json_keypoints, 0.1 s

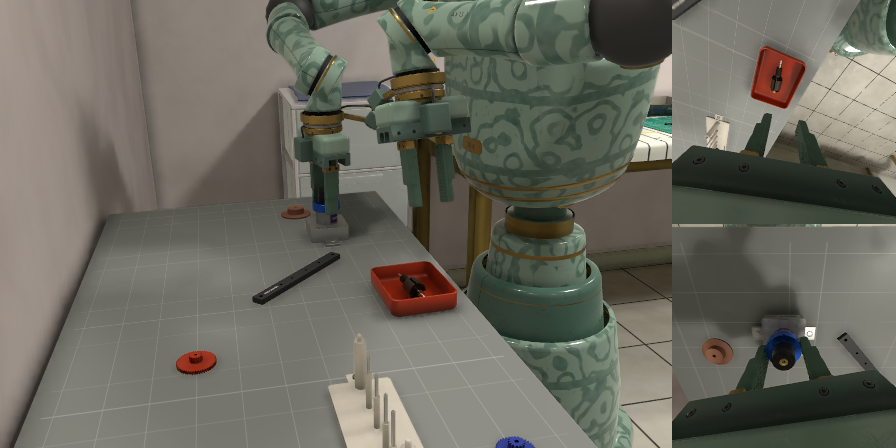R 424 -20 59, 1 0 -100, -4 100 0, 44. L 377 253 141, 0 26 -97, -100 1 0, 35. Base. Camera 778 968 399, -33 -88 -34, -93 36 -3
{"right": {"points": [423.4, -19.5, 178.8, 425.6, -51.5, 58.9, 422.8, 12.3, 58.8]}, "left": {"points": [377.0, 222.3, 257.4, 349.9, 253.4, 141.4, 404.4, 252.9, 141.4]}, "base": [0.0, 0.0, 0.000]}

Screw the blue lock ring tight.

{"right": {"points": [422.2, -20.7, 179.3, 410.1, -43.6, 59.2, 433.6, 3.6, 59.4]}, "left": {"points": [376.4, 222.0, 257.6, 349.3, 253.1, 141.7, 403.9, 252.6, 141.7]}, "base": [-0.1, 0.1, 0.000]}
